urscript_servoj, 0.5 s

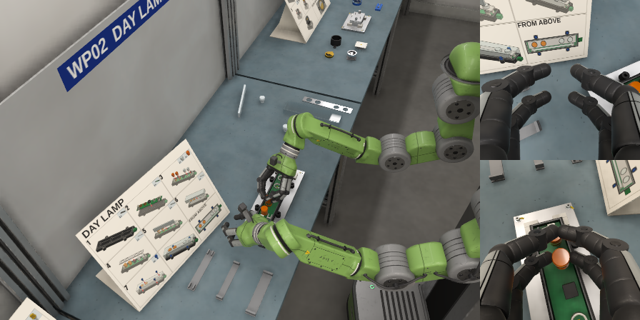R joints 5 -13 66 60 72 -104 70, 598 -82 75, 42 60 -69, 82 -57 0, 0, tips 18 -7 144, 18 5 143, -18 17 146, -18 -16 146. L joints 0 10 43 67 63 -97 81, 686 62 117, 54 -54 -64, -71 -71 1, 21, tips 18 19 147, 18 -18 147, -18 -18 146, -18 18 147. Torso joints 663. Base. Camera 568 762 1172, 9 -67 -74, -100 -8 -5
servoj([0.0858, -0.2298, 1.1479, 1.0557, 1.2562, -1.8171, 1.2137]) # right
rq_move(255) # right
set_thumb([0.018, -0.007, 0.144]) # right
set_index([0.018, 0.005, 0.143]) # right
set_middle([-0.018, 0.017, 0.146]) # right
set_ring([-0.018, -0.016, 0.146]) # right
servoj([0.0008, 0.1721, 0.7466, 1.1681, 1.1000, -1.6980, 1.4183]) # left
rq_move(213) # left
set_thumb([0.018, 0.019, 0.147]) # left
set_index([0.018, -0.018, 0.147]) # left
set_middle([-0.018, -0.018, 0.146]) # left
set_ring([-0.018, 0.018, 0.147]) # left
set_torso([0.663])
set_base([0.000, 0.000, 0.0000])

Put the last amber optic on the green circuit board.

servoj([0.0883, -0.2335, 1.1376, 1.0619, 1.2509, -1.8008, 1.1948]) # right
set_thumb([0.018, -0.004, 0.142]) # right
set_index([0.018, -0.001, 0.140]) # right
set_middle([-0.018, 0.001, 0.140]) # right
set_ring([-0.018, 0.001, 0.140]) # right
rq_move(212) # left
set_thumb([0.018, 0.019, 0.146]) # left
set_middle([-0.018, -0.019, 0.147]) # left
set_ring([-0.018, 0.019, 0.146]) # left
set_base([0.000, 0.000, 0.0004])
